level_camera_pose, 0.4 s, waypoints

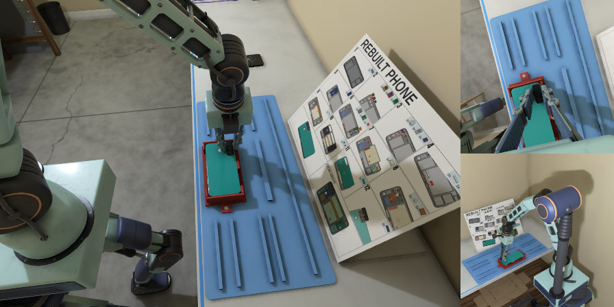R -19 529 466, -2 98 21, 99 0 11, 22. Camera 578, -2 78 63, 100 3 0
R495632367498598521599500511022

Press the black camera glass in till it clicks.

R495631366498599514599500511022
